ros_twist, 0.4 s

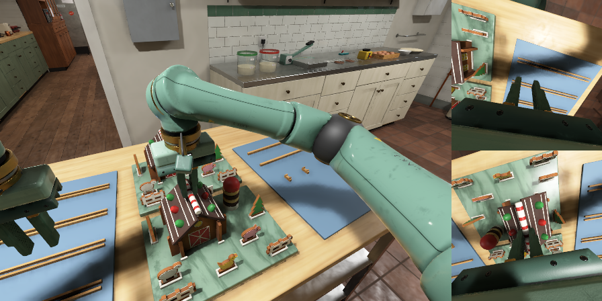R 501 -107 156, 0 1 -100, 1 100 1, 11. L 470 141 180, 0 1 -100, 0 100 1, 23. Base. Head -26 34. Camera 176 -38 478, 74 -36 -56, -44 -90 0

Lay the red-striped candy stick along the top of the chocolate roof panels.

right_twist: {linear: {x: 0.002, y: 0.001, z: -0.021}, angular: {x: -0.01, y: 0.01, z: 0.00}}
right_gripper: {position: 0.009}
left_twist: {linear: {x: 0.000, y: 0.000, z: 0.000}, angular: {x: 0.00, y: 0.00, z: 0.00}}
left_gripper: {position: 0.023}
cmd_vel: {linear: {x: 0.000, y: 0.000}, angular: {z: 0.000}}
head: {pan: 0.00, tilt: 0.00}
